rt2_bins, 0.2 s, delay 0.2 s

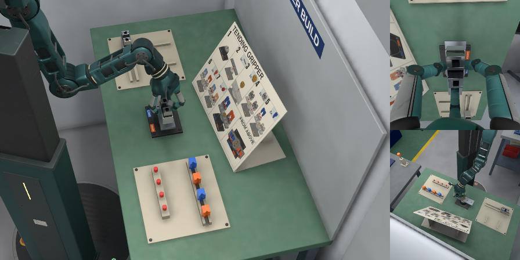R 189 -358 121, -1 0 -100, 9 100 0, 33, tips 0 -25 151, 24 14 151, -19 11 151. Base. Camera -945 -680 1548, 59 11 -80, 22 -97 2

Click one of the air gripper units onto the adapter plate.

0 128 129 124 128 128 126 223 128 128 128 128 128 128 128 128 128 128 128 128
